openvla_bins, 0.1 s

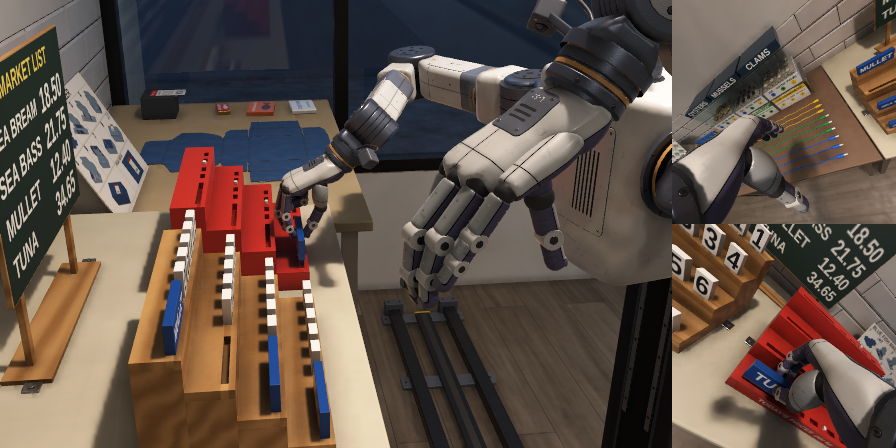R -65 11 1354, -13 91 39, -98 -6 -17, 7, tips 15 34 124, 24 57 125, 6 57 125, -10 43 56, -22 42 51. L 113 32 577, 1 92 39, 95 -13 28, 96, tips 15 12 123, 21 -106 124, 4 -106 125, -13 -107 122, -28 -104 102. Camera 620, -1 -92 -39

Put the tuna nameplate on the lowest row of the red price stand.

128 130 129 128 128 128 0 128 128 128 128 128 128 128 128 128 128 128 128 128 128 128 128 128 128 128 128 128 255 128 128 128 128 128 128 128 128 128 128 128 128 128 128 128
